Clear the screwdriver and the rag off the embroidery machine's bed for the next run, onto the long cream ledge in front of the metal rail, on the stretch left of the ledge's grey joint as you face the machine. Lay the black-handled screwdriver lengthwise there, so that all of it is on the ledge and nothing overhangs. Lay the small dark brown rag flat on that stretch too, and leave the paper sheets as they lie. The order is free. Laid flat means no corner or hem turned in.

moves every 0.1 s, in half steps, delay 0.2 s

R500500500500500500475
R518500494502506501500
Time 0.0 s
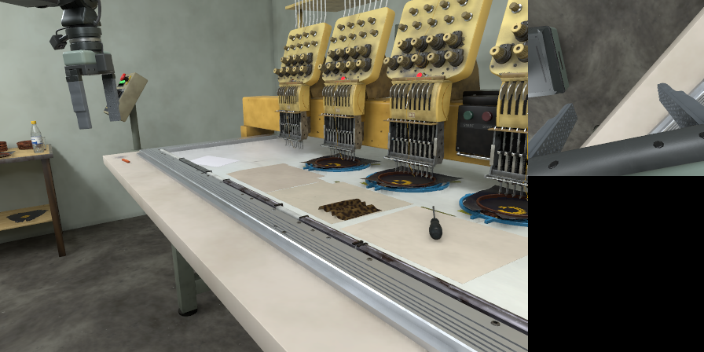C514 R409519467503600502515497599110e401452441

R547500487503514503500
R574500479507522505500
R591500475507528505500
R598498474507530505500
R600498473508530506500
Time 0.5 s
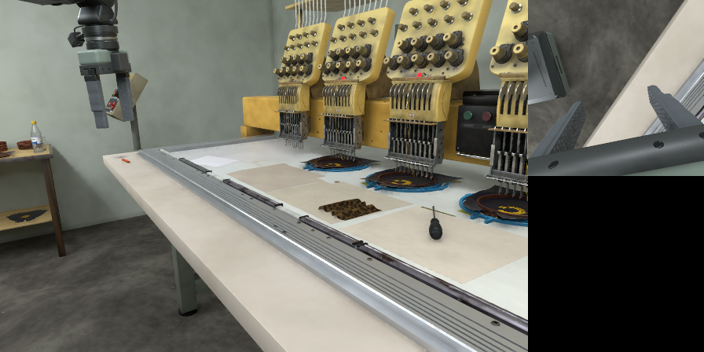C514 R421519464501600505527495596085e409452437

R600498473508532506500
R598498472507532505500
R598498472507530505500
R600496473509530504500
R600496473509530504500
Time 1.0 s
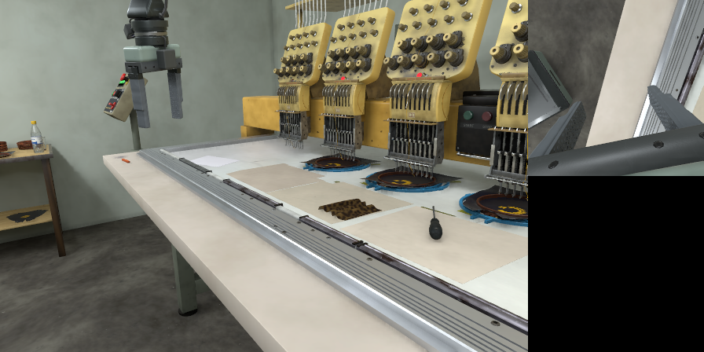C514 R448518456497599513555491583085e434452427

R600496474507530505500
R600496474507530505500
R600496473509530504500
R598494472509530504500
R600494473509530504500
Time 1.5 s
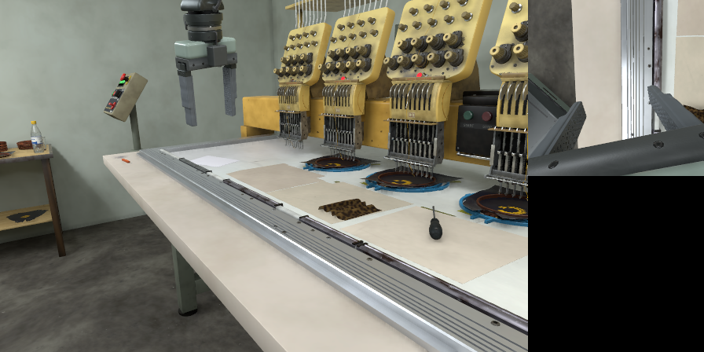C514 R476517449497598521576489563085e458452417

R601494475508530506500
R600494473508530506500
R600494473509530504500
R600494473507530503500
R600494473509530504500
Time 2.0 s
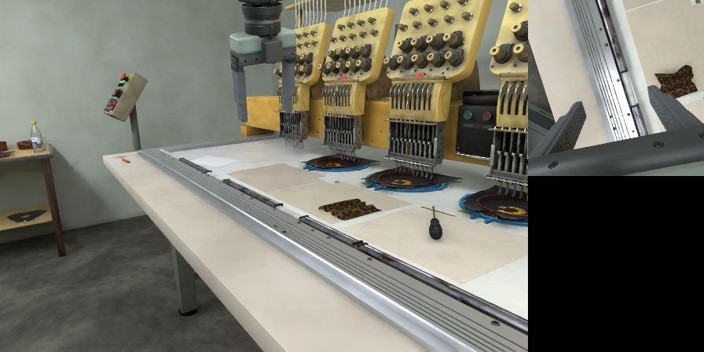C514 R503516441499595530592489538085e482452407

R602492473509530504500
R602490473509530504500
R600490473509530504500
R600492473511530505500
R602490473511530505500
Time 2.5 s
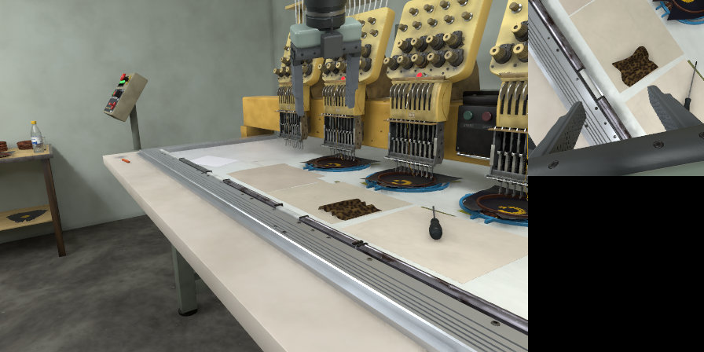C514 R531514434504592538599492510085e504452397

R602490473509530504500
R603490471510530502500
R598490474510528502500
R591490475510526502500
R576492480508522501500
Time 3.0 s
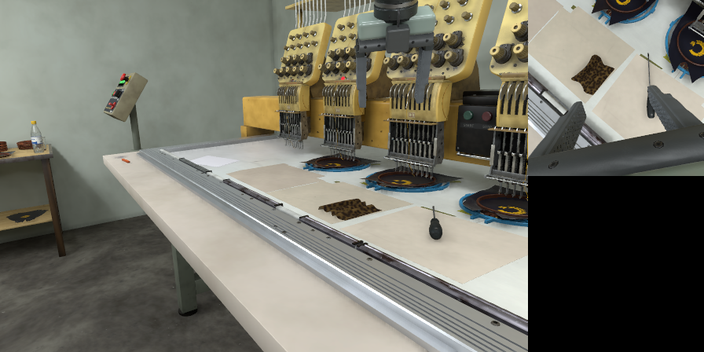C514 R559511426512589545598496481085e526452387

R556492484508518501500
R535494489
R515498495502504501500
hold
hold
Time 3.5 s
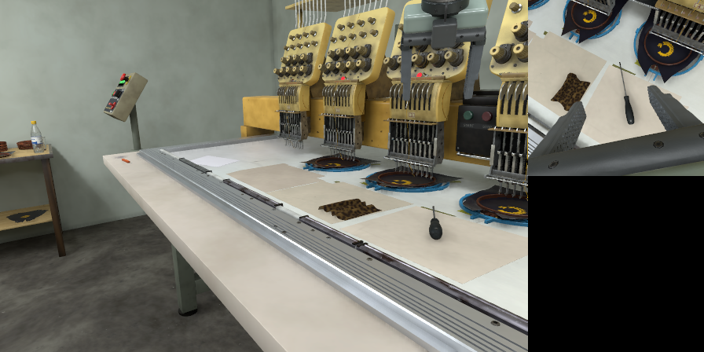C514 R575509422517586548594500466085e539452381

hold
R500504500
R500512500e497512501
R500524500e497524501
R500536500e497536501
R499546502e498542504
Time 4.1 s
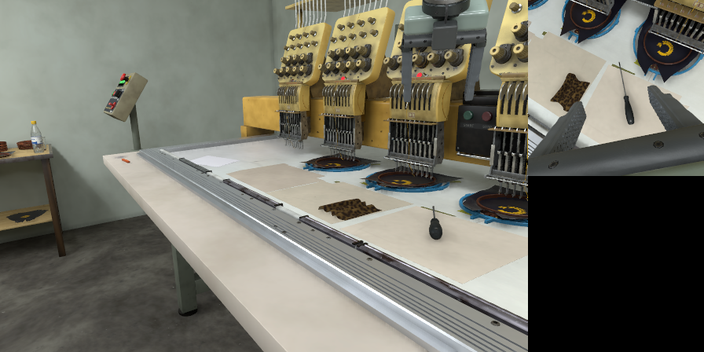C514 R575511422517586548594500466085e540453381

R499554502e501544507
R500556500e501544507
R500554500e500544504
R500550500e499544502
R500552500e499544502
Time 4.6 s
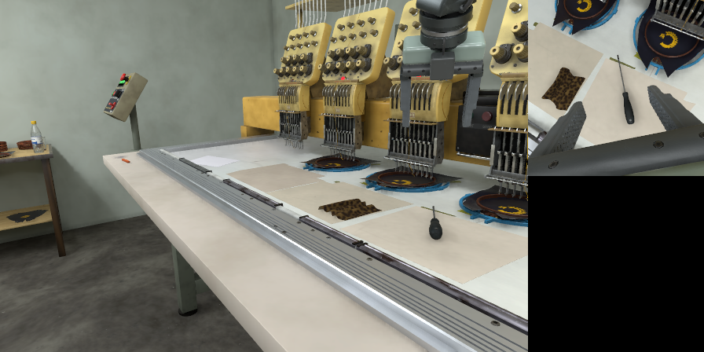C514 R575523422517587547594500466085e540464382

R501552498e499544502
R500550500e498544499
R500550500e497544501
R500552500e499544502
R500552500e499544502
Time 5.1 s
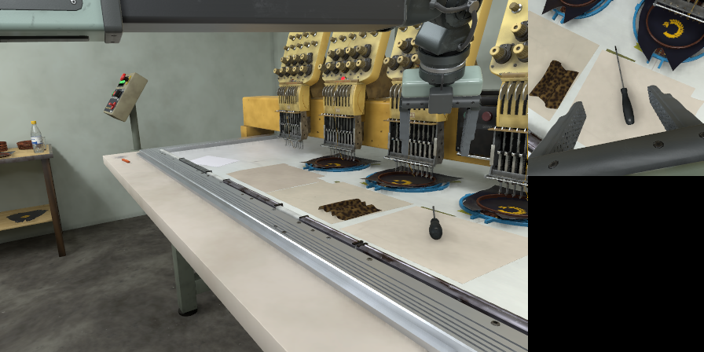C514 R575535422517587547594500466085e540477382

R500550500e497544501
R500550500e498544499
R500548500e498544499
R500542500e496544494
R500530500e496534494
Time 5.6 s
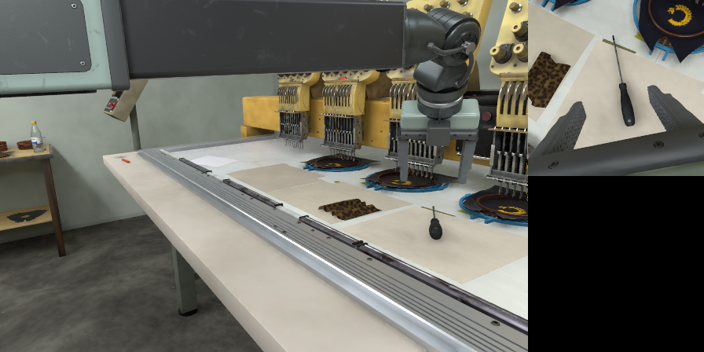C514 R575547422517587547594500466085e540489382

R500514500e497516497
hold
hold
R498500499
R498510499e498510499
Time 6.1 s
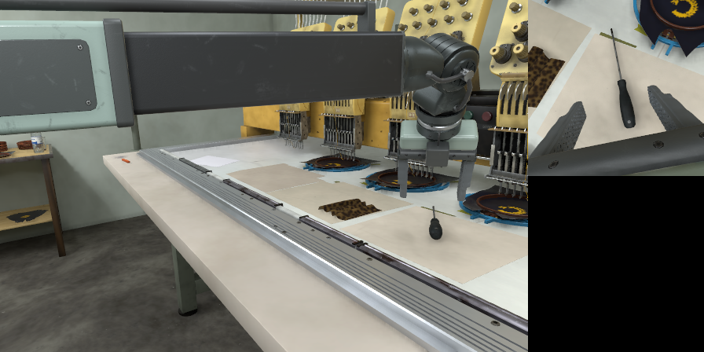C514 R575554422517586548594500466085e540496381

R500528500e498528499
R502544501e501540503
R500552500e502544505
R500554500e501544507
R500552500e500544504
R500542500e497544497
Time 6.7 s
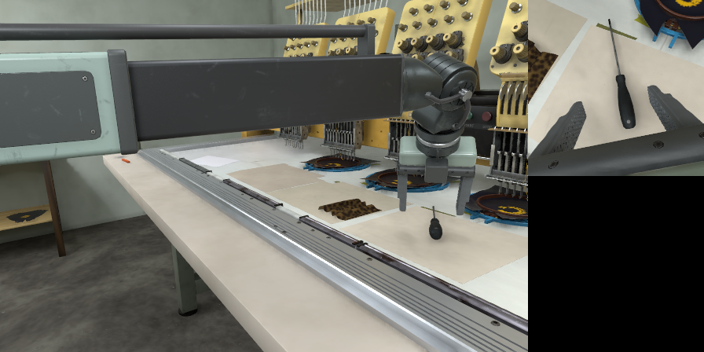C514 R575562422517586547594500466085e540504382

R500524500e496530494
hold
hold
hold
hold
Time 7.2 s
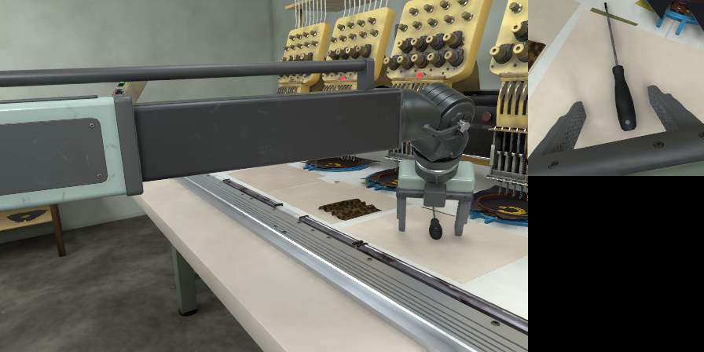C514 R575571422517586548594500466085e540513381

R509500493500500500470
R515500489499500497460
R512500492499500497460
R503500497500500500460
R501500498500500500460
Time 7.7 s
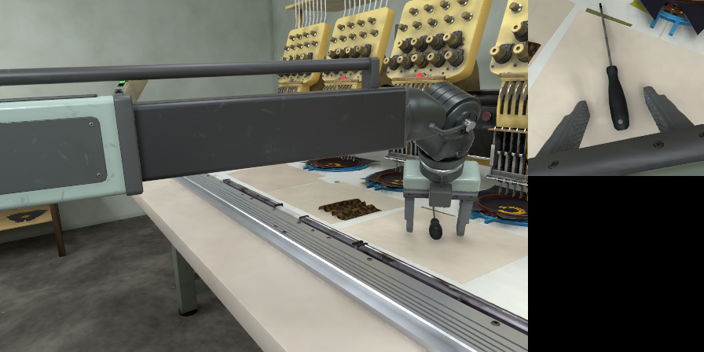C514 R577570420518586548594499466059e541513380

R500500500500500500460
R500500500500500500460
R500500500500500500476
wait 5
R500496500
R500482500e500482500
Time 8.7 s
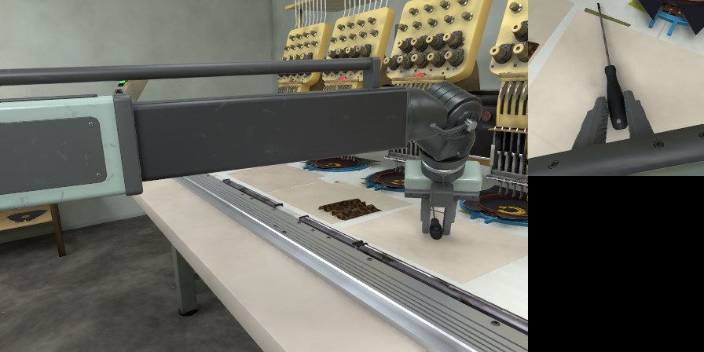C514 R577570420518586548594499466024e541513380

R500464500e501466498
R500452500e499456497
R500452500e499454497
R500458500e500458500
R500472500e500472500
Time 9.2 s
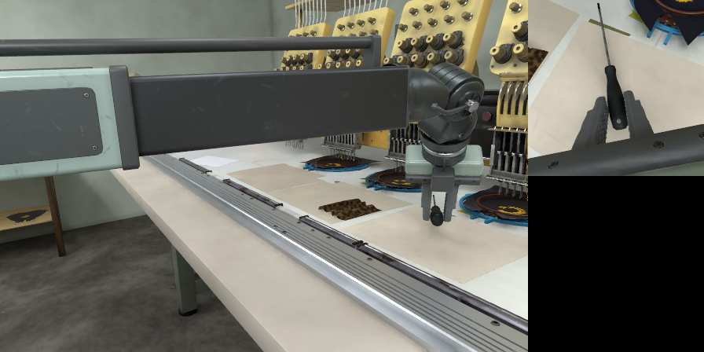C514 R577563420518586548594499466024e541506380

hold
hold
hold
hold
R469500502500494500500
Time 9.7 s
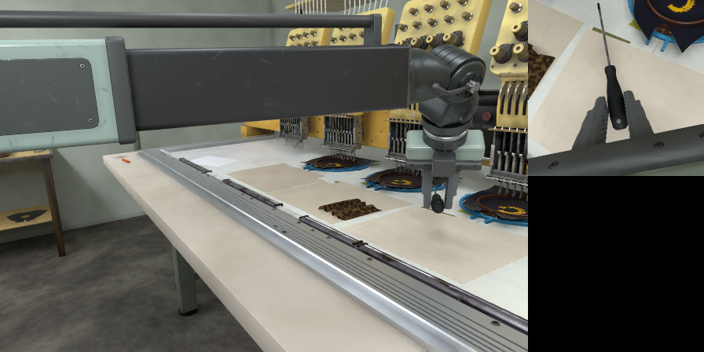C514 R577558420518586548594499466024e541500380

R436500504500486500500
R412498504500480500500
R402500507502476501500
R397500509501474503500
R396500506499474502500
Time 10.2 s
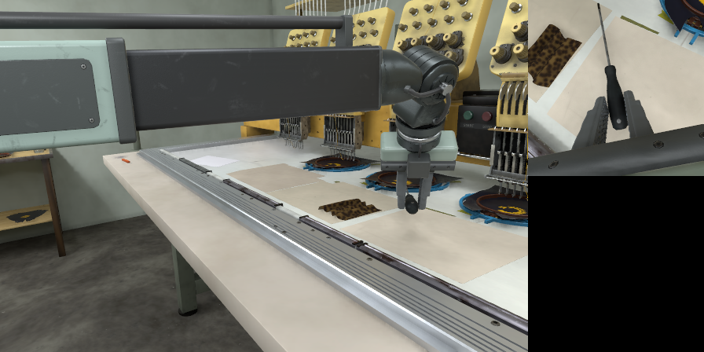C514 R563558421513586549597499477024e532500379

R396498504499474502500
R396498506499474502500
R397500507500474500500
R398500505500474500500
R396500504499474502500
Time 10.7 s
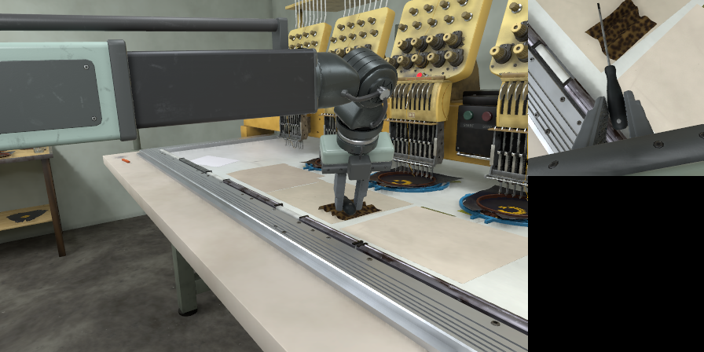C514 R534558423500586551600499501024e513500379

R396500506499474502500
R397500507501474503500
R396500504501474503500
R397500503500476500500
R396498504500476500500
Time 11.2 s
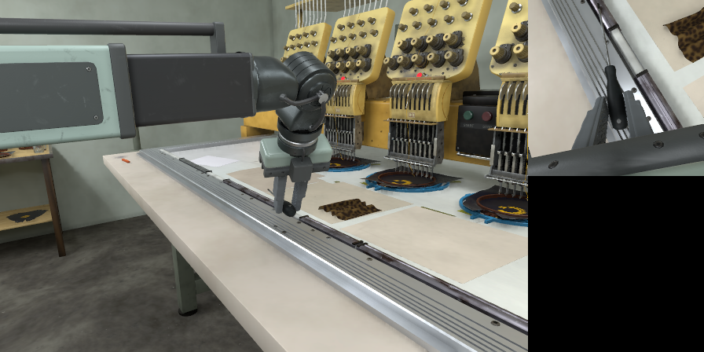C514 R505558425488586550597500525024e493500380

R403498505499476502500
R413498505499478502500
R431498504499482502500
R449498503499486502500
R474498500
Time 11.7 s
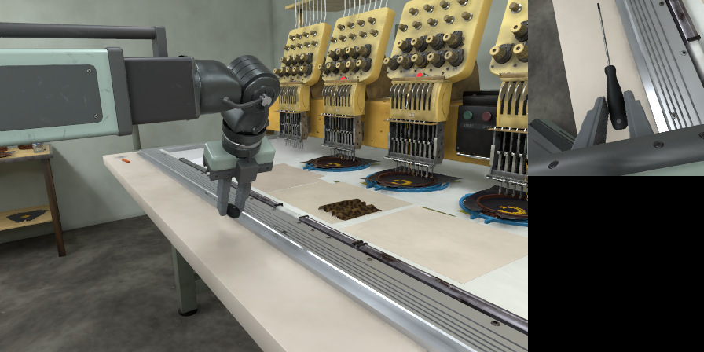C514 R479558426477586546589499545024e475500381

hold
R500498500
hold
hold
hold
